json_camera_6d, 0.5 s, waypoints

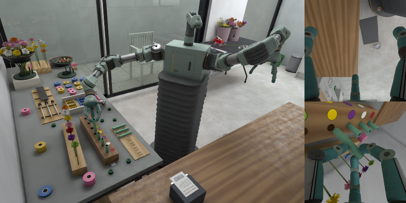R -345 108 1182, 23 92 -32, 23 -37 -90, 22, tips 0 -25 147, 18 7 147, -12 5 146. L 680 -161 1211, -4 86 51, -90 -26 36, 142, tips 0 82 147, 71 -41 147, -71 -41 147. Base. Camera 858, 4 -86 -51
{"right": {"position": [-0.345, 0.108, 1.182], "rotation": [0.947, -0.127, 0.296, 0.231, -0.374, -0.898], "gripper": 0.022, "thumb": [0.000, -0.025, 0.147], "index": [0.018, 0.007, 0.147], "middle": [-0.012, 0.005, 0.146]}, "left": {"position": [0.680, -0.161, 1.211], "rotation": [-0.441, 0.445, -0.780, -0.897, -0.258, 0.360], "gripper": 0.142, "thumb": [0.000, 0.082, 0.147], "index": [0.071, -0.041, 0.147], "middle": [-0.071, -0.041, 0.147]}, "base": [0.000, 0.000, 0.000]}

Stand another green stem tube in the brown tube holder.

{"right": {"position": [-0.347, 0.125, 1.191], "rotation": [0.946, -0.123, 0.299, 0.238, -0.361, -0.902], "gripper": 0.007, "thumb": [0.000, -0.026, 0.147], "index": [0.012, 0.006, 0.145], "middle": [-0.006, 0.005, 0.144]}, "left": {"position": [0.680, -0.161, 1.211], "rotation": [-0.441, 0.445, -0.780, -0.897, -0.258, 0.359], "gripper": 0.142, "thumb": [0.000, 0.082, 0.147], "index": [0.071, -0.041, 0.147], "middle": [-0.071, -0.041, 0.147]}, "base": [0.000, 0.000, 0.000]}
